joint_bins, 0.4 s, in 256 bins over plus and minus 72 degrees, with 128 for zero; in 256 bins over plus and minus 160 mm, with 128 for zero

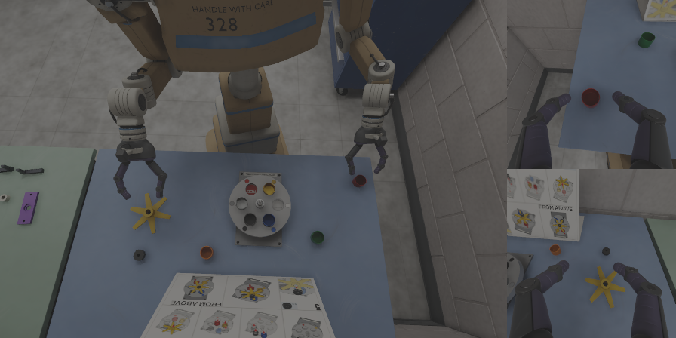R joints -15 -8 14 140 -3 -72 88, 384 -355 991, 77 -16 -62, -20 -98 0, 69, tips 0 -43 146, 0 42 147. L joints -10 17 7 113 -35 -51 122, 421 310 874, 70 -11 -71, -15 -99 0, 64, tips 0 41 146, 0 -40 147. Torso joints 586. Base. Camera 613 -104 1630, -34 8 -94, 22 98 0

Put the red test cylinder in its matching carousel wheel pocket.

128 128 128 128 128 128 128 140 128 128 128 128 128 128 128 128 127 124 132 131 124 131 128 128 128 128 128 128 128 128 128 128
